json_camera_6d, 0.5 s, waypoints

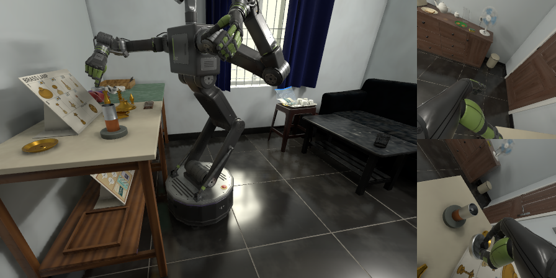R -528 -261 913, -35 89 30, 28 41 -87, 5, tips 15 33 123, 15 62 124, 7 44 64, -10 43 57, -22 42 52. L 11 -304 605, -79 62 5, -45 -63 64, 96, tips 15 12 123, 21 -106 124, 4 -106 125, -13 -107 122, -28 -104 102. Base. Camera 1142, -1 -91 -42
{"right": {"position": [-0.528, -0.261, 0.913], "rotation": [0.894, 0.215, 0.393, 0.284, 0.406, -0.869], "gripper": 0.005, "thumb": [0.015, 0.033, 0.123], "index": [0.015, 0.062, 0.124], "middle": [0.007, 0.044, 0.064], "ring": [-0.010, 0.043, 0.057], "little": [-0.022, 0.042, 0.052]}, "left": {"position": [0.011, -0.304, 0.605], "rotation": [-0.426, -0.475, -0.770, -0.449, -0.628, 0.636], "gripper": 0.096, "thumb": [0.015, 0.012, 0.123], "index": [0.021, -0.106, 0.124], "middle": [0.004, -0.106, 0.125], "ring": [-0.013, -0.107, 0.122], "little": [-0.028, -0.104, 0.102]}, "base": [0.000, 0.000, 0.000]}

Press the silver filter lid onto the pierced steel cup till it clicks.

{"right": {"position": [-0.457, -0.218, 0.833], "rotation": [0.842, 0.155, 0.517, 0.433, 0.379, -0.818], "gripper": 0.000, "thumb": [0.015, 0.037, 0.122], "index": [0.016, 0.059, 0.123], "middle": [0.007, 0.044, 0.064], "ring": [-0.010, 0.043, 0.056], "little": [-0.021, 0.041, 0.052]}, "left": {"position": [0.011, -0.304, 0.604], "rotation": [-0.425, -0.476, -0.770, -0.448, -0.628, 0.636], "gripper": 0.096, "thumb": [0.015, 0.012, 0.123], "index": [0.021, -0.106, 0.124], "middle": [0.004, -0.106, 0.125], "ring": [-0.013, -0.107, 0.122], "little": [-0.028, -0.104, 0.102]}, "base": [0.000, 0.000, 0.000]}
